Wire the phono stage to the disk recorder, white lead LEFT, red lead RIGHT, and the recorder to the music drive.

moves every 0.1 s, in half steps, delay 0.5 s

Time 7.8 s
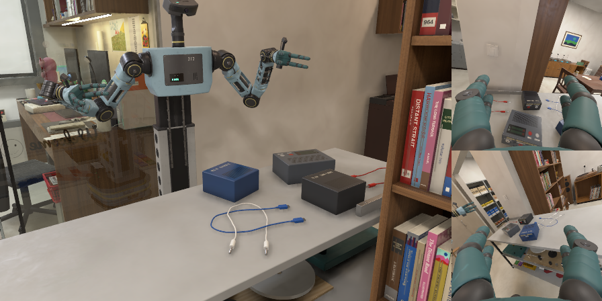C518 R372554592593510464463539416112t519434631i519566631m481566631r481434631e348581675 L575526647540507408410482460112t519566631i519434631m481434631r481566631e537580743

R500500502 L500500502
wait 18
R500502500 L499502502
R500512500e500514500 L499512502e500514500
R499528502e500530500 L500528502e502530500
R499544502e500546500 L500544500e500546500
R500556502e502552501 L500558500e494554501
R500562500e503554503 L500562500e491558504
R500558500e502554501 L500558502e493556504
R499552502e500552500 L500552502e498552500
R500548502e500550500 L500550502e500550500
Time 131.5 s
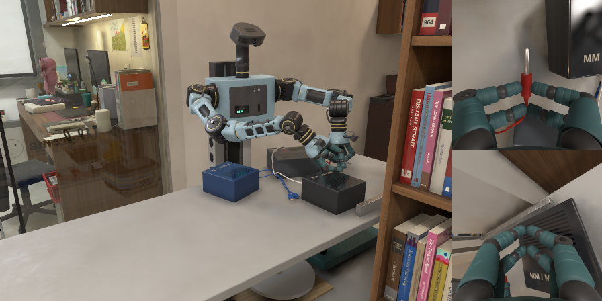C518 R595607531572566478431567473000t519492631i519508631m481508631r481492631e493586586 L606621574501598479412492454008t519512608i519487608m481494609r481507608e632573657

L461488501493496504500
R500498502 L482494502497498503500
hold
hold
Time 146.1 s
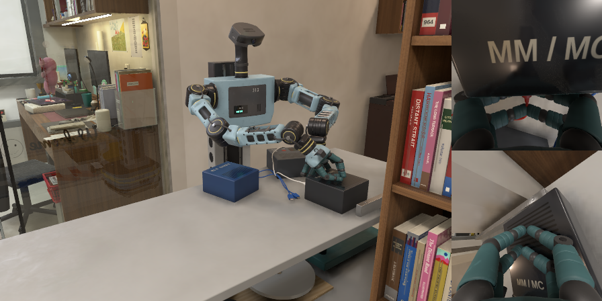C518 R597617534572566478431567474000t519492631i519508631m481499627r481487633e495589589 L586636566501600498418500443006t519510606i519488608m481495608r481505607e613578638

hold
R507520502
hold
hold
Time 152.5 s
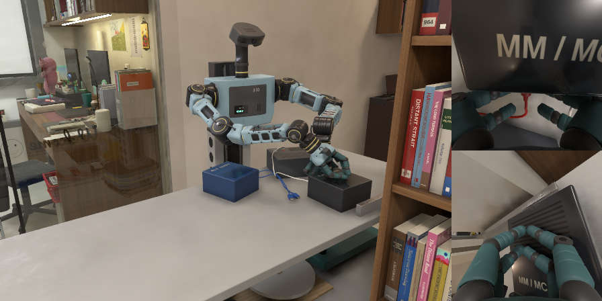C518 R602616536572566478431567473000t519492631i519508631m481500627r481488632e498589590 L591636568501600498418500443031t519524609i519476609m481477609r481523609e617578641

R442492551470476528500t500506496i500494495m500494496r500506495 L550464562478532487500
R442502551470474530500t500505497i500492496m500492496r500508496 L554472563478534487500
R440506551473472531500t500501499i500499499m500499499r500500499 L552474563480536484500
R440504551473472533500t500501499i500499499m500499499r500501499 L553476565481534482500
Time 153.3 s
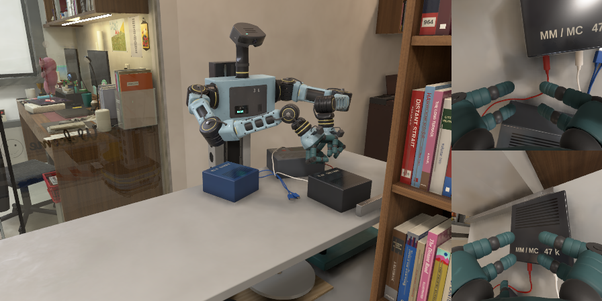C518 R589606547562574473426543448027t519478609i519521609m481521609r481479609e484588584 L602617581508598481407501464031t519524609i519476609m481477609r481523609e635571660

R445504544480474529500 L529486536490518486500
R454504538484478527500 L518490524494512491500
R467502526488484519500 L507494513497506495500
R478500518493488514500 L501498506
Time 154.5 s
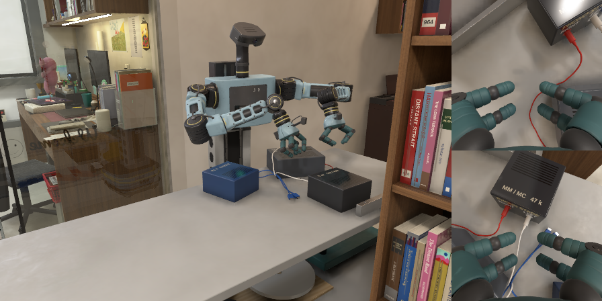C518 R568608564541585467444495417026t519479609i519521609m481521609r481479609e472584580 L616610598517590459402516494031t519524609i519476609m481477609r481523609e643567687

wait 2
B500499500
B501493497
B504481491
L494496499 B506466484
B508453479
L489496497 B509445475
B510440472
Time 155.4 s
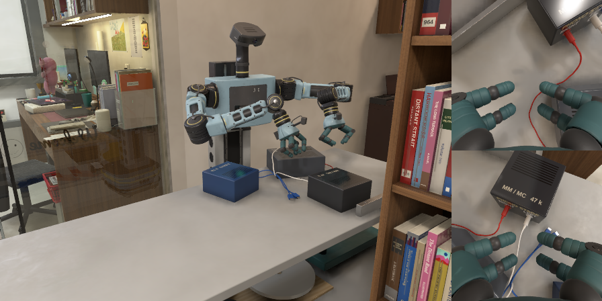C518 R568608564540585467444495417026t519479609i519521609m481521609r481479609e472584580 L616610598517590459402516494031t519524609i519476609m481477609r481523609e643567687

B510438472
B510440473
B509447475
B508456479
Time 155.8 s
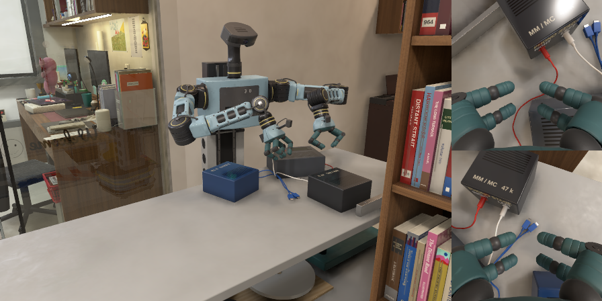C518 R548608553539585465440495420026t519479609i519521609m481521609r481479609e457584575 L598610584515590458401516499031t519524609i519476609m481477609r481523609e632567674

B506468485
B503482492
hold
hold
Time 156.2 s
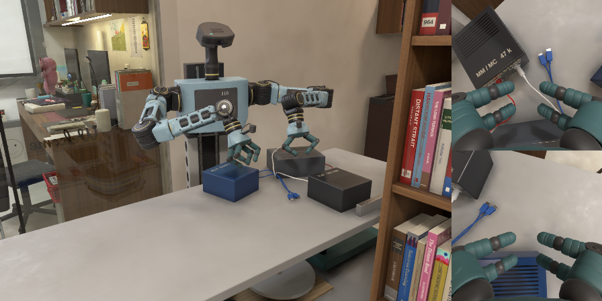C518 R512608535536585462433495426026t519479609i519521609m481521609r481479609e420584564 L564609561512590457402517508031t519524609i519476609m481477609r481523609e604567646

hold
hold
hold
hold
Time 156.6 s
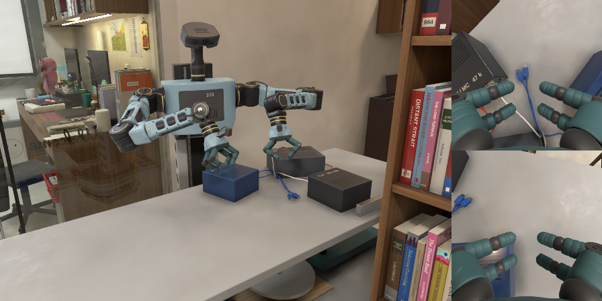C518 R499608529535585461431495428026t519479609i519521609m481521609r481479609e409584562 L552609555511590457402517511031t519524609i519476609m481477609r481523609e595567638

hold
hold
hold
hold
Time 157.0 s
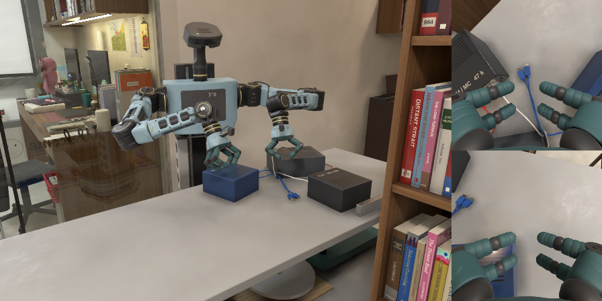C518 R500608530534585461431495428026t519479609i519521609m481521609r481479609e409584562 L554610555510590457402516511031t519524609i519476609m481477609r481523609e595567638

L500506490506500501500
L500516475513498503500t500497498i500504498m500504498r500496498
L504530456524498506500t500499500i500501500m500501500r500499500
L506540441533498508500t500496498i500506497m500505497r500494497
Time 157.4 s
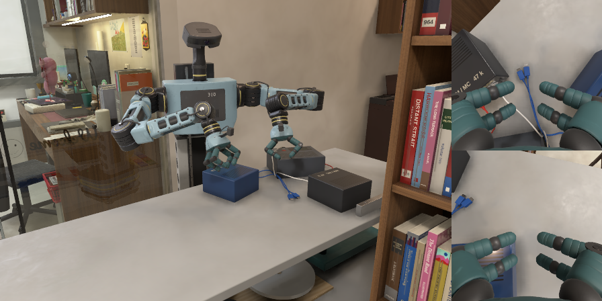C518 R500608530534585461431495428026t519479609i519521609m481521609r481479609e409584562 L554610555510590457402516511031t519524609i519476609m481477609r481523609e595567638

L510548430537498509500t500500501i500500501m500500501r500500501
L509550426539496509500m500499501r500501501
L509556428539496509500
L506562433537496508500
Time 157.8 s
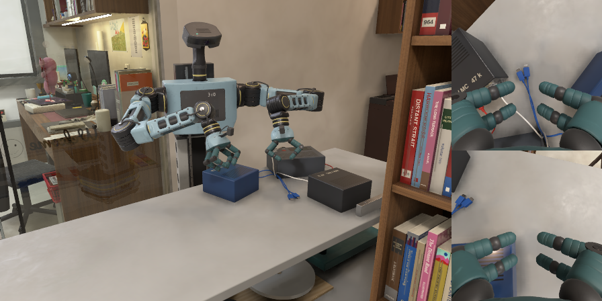C518 R500608530534585461431495428026t519479609i519521609m481521609r481479609e409584562 L554611553509592461402515511028t519522608i519478609m481478608r481522608e595568636

L505574452526498506500i500499500
L501580471515498503500
L502578489
L501566498
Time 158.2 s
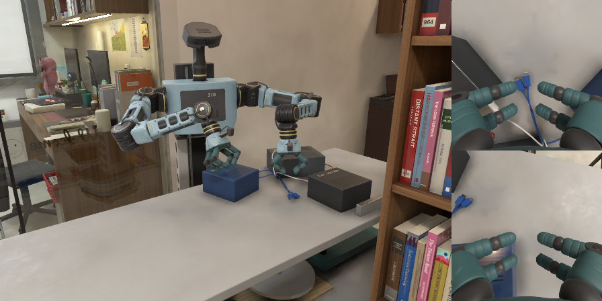C518 R500608530534585461431495428026t519479609i519521609m481521609r481479609e409584562 L556620541504599484401506512026t519522609i519479609m481479608r481521609e588570621

L499552506
L498538511
L498524519
L499512523
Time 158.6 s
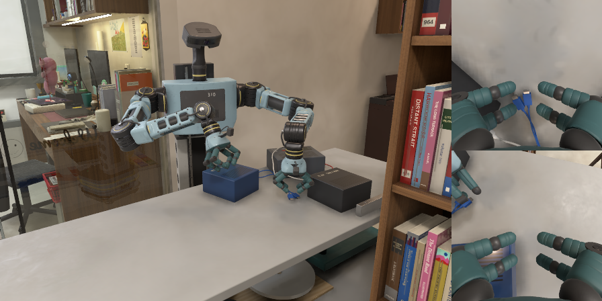C518 R500608530534585461431495428026t519479609i519521609m481521609r481479609e409584562 L557633533500600501401500510028t519522609i519478609m481478609r481522609e576574608

L499504521
hold
hold
hold
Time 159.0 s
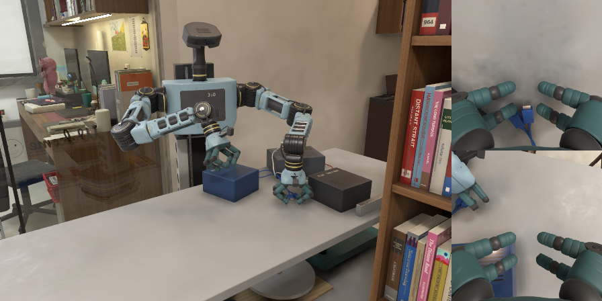C518 R500608530534585461431495428026t519479609i519521609m481521609r481479609e409584562 L557643534500600500401500510028t519522609i519478609m481478609r481522609e575578608

Lt500495500i500505500m500505500r500495500
hold
Lt500495500i500505500
Lt500495500i500505500m500505500r500495500
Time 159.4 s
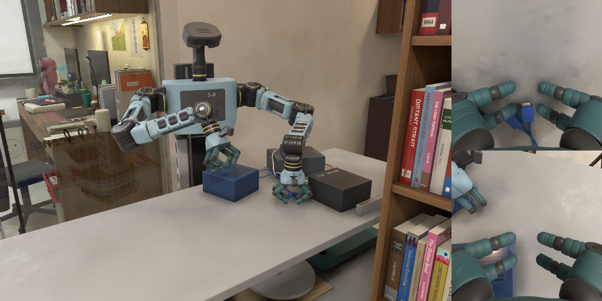C518 R500608530534585461431495428026t519479609i519521609m481521609r481479609e409584562 L557643536500600500401500510028t519522609i519478609m481478609r481522609e577579610

Lt500495500i500505500m500505500r500495500
Lt500495500i500505500
Lt500495500i500505500m500499500r500501500
Lt500495500i500505500
Lt500495500i500505500
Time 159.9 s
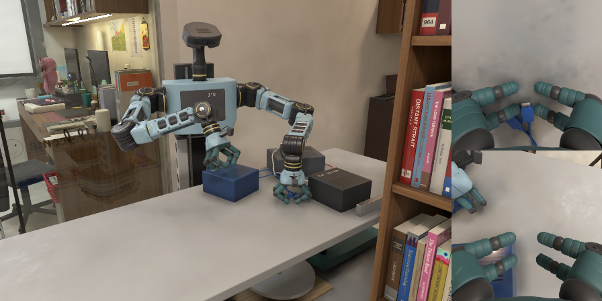C518 R500608530534585461431495428026t519479609i519521609m481521609r481479609e409584562 L557644536500600500401500510016t519516609i519484609m481483609r481517609e577579610

Lt500495500i500505500
Li500505500
Lt500500499i500501499m500502499r500498499
Lt500499498i500503497m500505498r500495498
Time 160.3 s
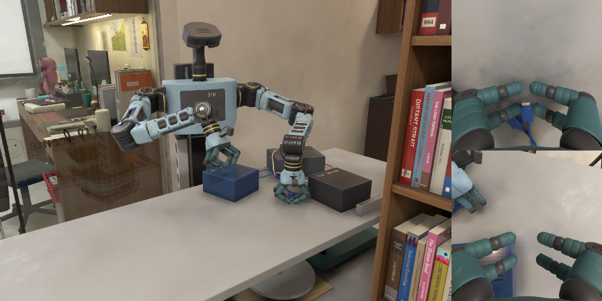C518 R500608530534585461431495428026t519479609i519521609m481521609r481479609e409584562 L557643536500600500401500510006t519510609i519489609m481484609r481516609e577579610

Lt500497496i500506494m500508495r500492495
Lt500496497
Lm500507496r500493496
hold
hold
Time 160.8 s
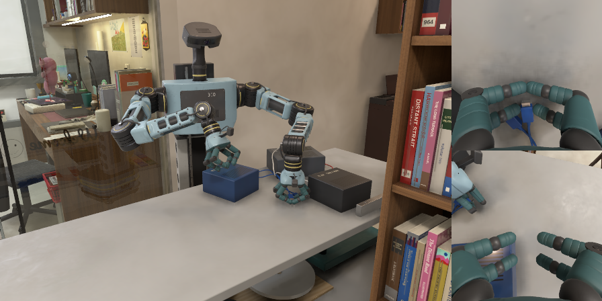C518 R500608530534585461431495428026t519479609i519521609m481521609r481479609e409584562 L557643536500600500401500510000t519506609i519493609m481483609r481516609e577579610

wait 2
Lt500499500i500501500m500502499r500498499
Lt500501501i500499501m500501500r500499500
Li500499500
hold
L500500502
Lt500498498i500503497m500504497r500496497
L498500499t500496496i500507495m500507495r500493495
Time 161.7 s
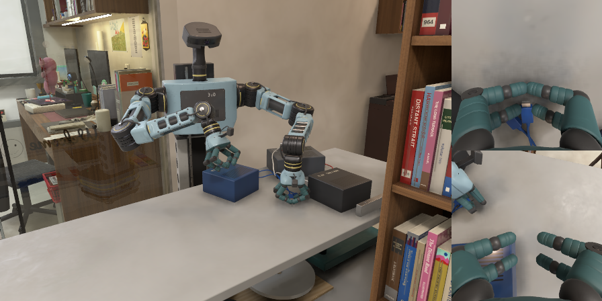C518 R500608530534585461431495428026t519479609i519521609m481521609r481479609e409584562 L557644536500600500401500510000t519506608i519493608m481485608r481515608e577579610

L485498489500506500500t500496497i500507496
L472498476500512500500t500499500i500501500m500502499r500498499
L461496466500518500500t500501501i500499501m500501500r500499500
L456496461500518500500
L453496460498520500500
L453496460498518500500
L456496463498518500500t500498499i500503498m500504498r500496498
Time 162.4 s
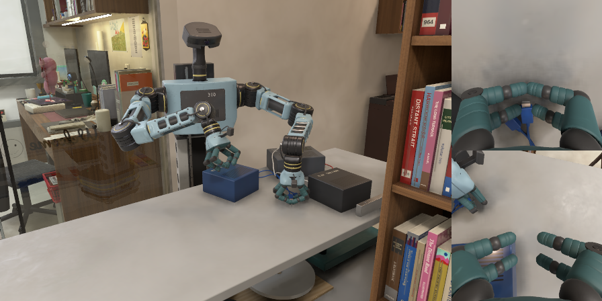C518 R500608530534585461431495428026t519479609i519521609m481521609r481479609e409584562 L556644535500600500401500512000t519506607i519494607m481485608r481515608e576579609

L461496468500516500500t500496497i500506496m500507495r500493495
L474498479t500496497i500506496
Lt500499500i500501500m500502499r500497499
L498498499498502499500t500501501i500499501m500501500r500499500
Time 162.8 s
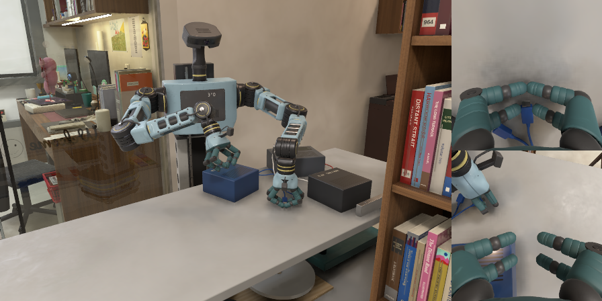C518 R500608530534585461431495428026t519479609i519521609m481521609r481479609e409584562 L547643527500600500403500525000t519507608i519493608m481484609r481515609e566579601

L500498502
hold
Li500500499
Lt500499499i500501498m500503498r500497498
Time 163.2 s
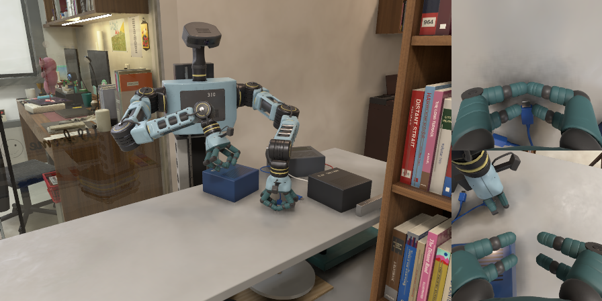C518 R500608530534585461431495428026t519479609i519521609m481521609r481479609e409584562 L542643522500600501405499531000t519506608i519494607m481485608r481515608e559578596

Lt500503500i500497500m500500499r500500499
Lt500511501i500489501m500495500r500505500
Lt500517501i500484502m500491501r500509501
Li500486501m500491501r500509501
Lt500508500m500494501r500506501
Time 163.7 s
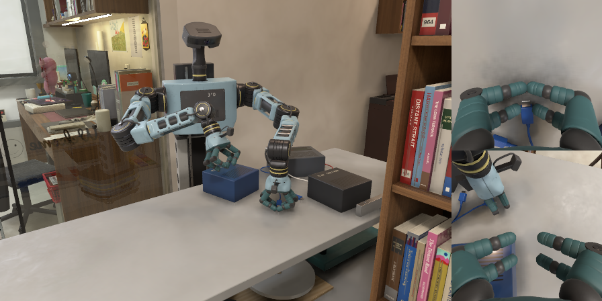C518 R500608530534585461431495428026t519479609i519521609m481521609r481479609e409584562 L542643522500600500405500532000t519507609i519493608m481484609r481515609e559578597

Lm500498500
Li500498500r500501500
hold
hold
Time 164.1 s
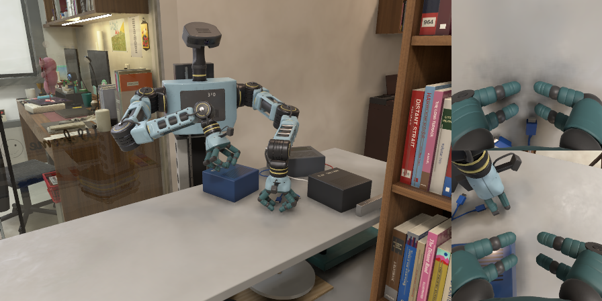C518 R500608530534585461431495428026t519479609i519521609m481521609r481479609e409584562 L542643522500600500405500532026t519522609i519480609m481478609r481522609e559578597

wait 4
L501498506
L504498517
L509498531
L512500540
L515500546
L516500548
L515498546
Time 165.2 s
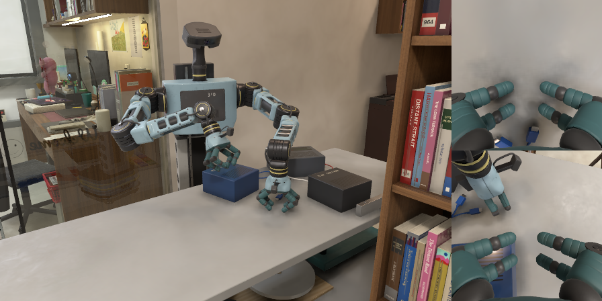C518 R500608530534585461431495428026t519479609i519521609m481521609r481479609e409584562 L543643522500600500405500532033t519524609i519475609m481476609r481525610e560578597

L511502538
L508504531
L505504519
hold
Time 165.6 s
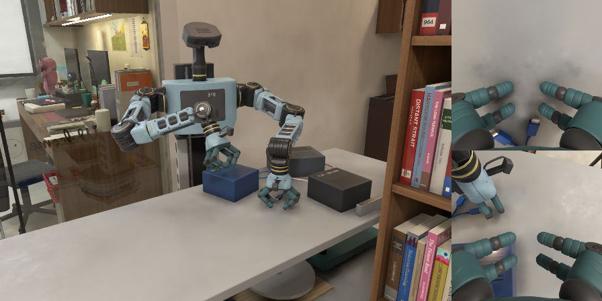C518 R500608530535585461431495428026t519479609i519521609m481521609r481479609e409584562 L545643529500600499405501532033t519524609i519475609m481476609r481525610e569579603

hold
Lt500501500
Lm500499501
L497502505500502500500
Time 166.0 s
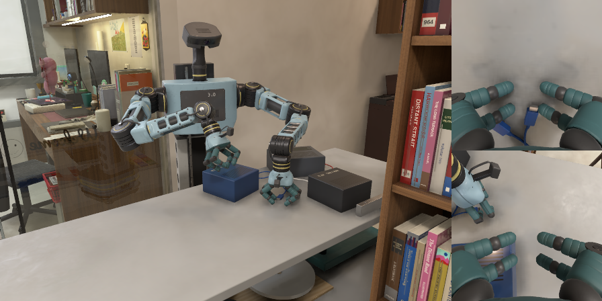C518 R500608530535585461431495428026t519479609i519521609m481521609r481479609e409584562 L547643534500600499405500532033t519524609i519475609m481476609r481524609e573579606

L493502512500512500500
L488500519500520500500
L490500519500518500500r500501501
Lm500499501
hold
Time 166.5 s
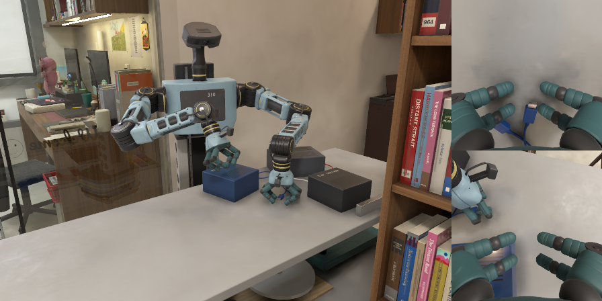C518 R500608530534585461431495428026t519479609i519521609m481521609r481479609e409584562 L547643535500600500405500532033t519525609i519476609m481476609r481524609e574579607

hold
hold
Lt500495500i500505500m500504500r500495500
Lm500505500
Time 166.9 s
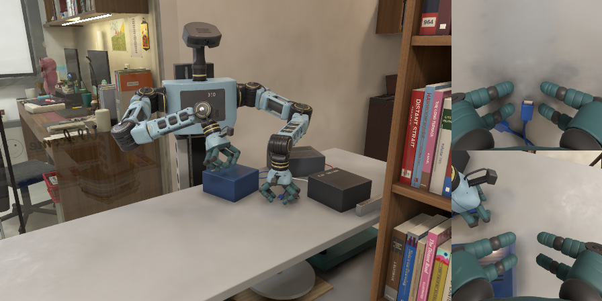C518 R500608530534585461431495428026t519479609i519521609m481521609r481479609e409584562 L546643538500600500408500540033t519525609i519475609m481475609r481525609e575579608

Lt500495500i500505500
Lt500495500i500505500m500505500r500495500
Lt500495500i500505500m500505500r500495500
Lt500495500i500505500m500505500r500495500
Lt500495500i500505500m500505500r500495500
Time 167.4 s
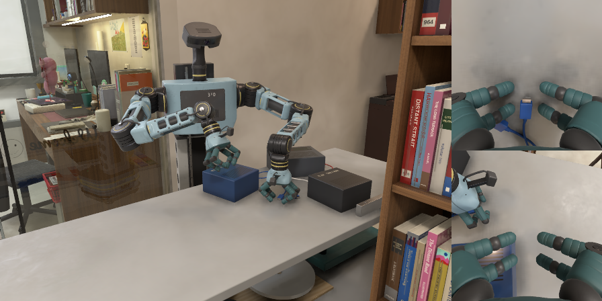C518 R500608530534585461431495428026t519479609i519521609m481521609r481479609e409584562 L546643538500600500409500541029t519523609i519477609m481476609r481523609e576579608

Lt500495500i500505500m500505500r500495500
Lt500495500i500505500m500499500r500501500
Lt500495500i500505500m500499500r500501500
Lt500495500i500505500
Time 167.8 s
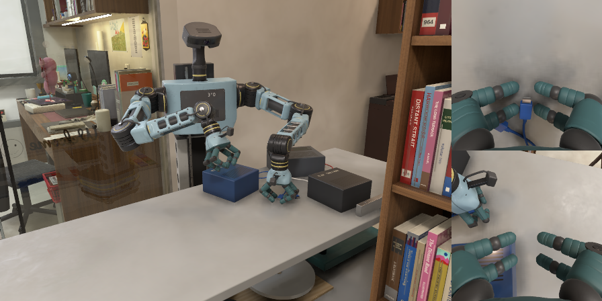C518 R500608530534585461431495428026t519479609i519521609m481521609r481479609e409584562 L546643538500600500409500541016t519516609i519484609m481483609r481516609e576579608

Lt500495500i500505500
Lt500496500i500505500
Lt500499498i500502498m500503498r500497498
L492498494t500498497i500504496m500506497r500494497
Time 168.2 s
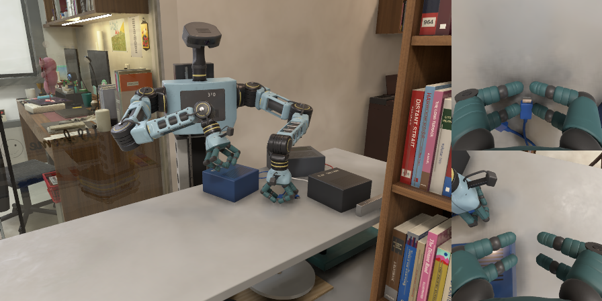C518 R500608530534585461431495428026t519479609i519521609m481521609r481479609e409584562 L545643538500600500409500541006t519510609i519489609m481484609r481515609e576579608

L482496476t500497496i500506494m500509495r500491495
L472494460500502500500
L466496453
L465498451
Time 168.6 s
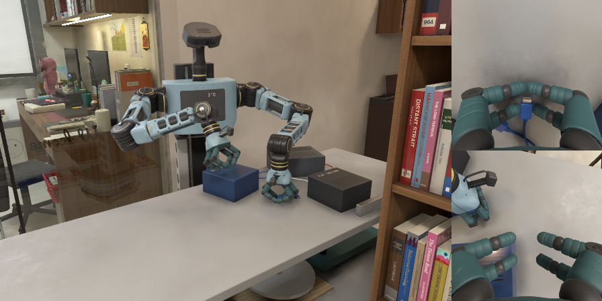C518 R500608530534585461431495428026t519479609i519521609m481521609r481479609e409584562 L545643538500600500409500541000t519506610i519493610m481483609r481516609e576579608

L468500454
L475502465
L485502481t500498499i500503498m500505497r500495497
Lt500501500i500499500m500501499r500499499
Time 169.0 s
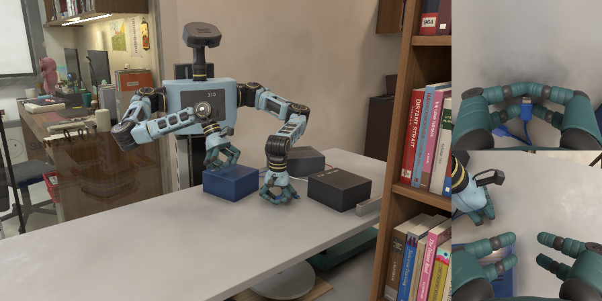C518 R500608530534585461431495428026t519479609i519521609m481521609r481479609e409584562 L543643533500600500409500541000t519506607i519494607m481485608r481514608e572579605

L498498500
Lt500501500i500499500
hold
Lt500498499i500503498m500505497r500495497
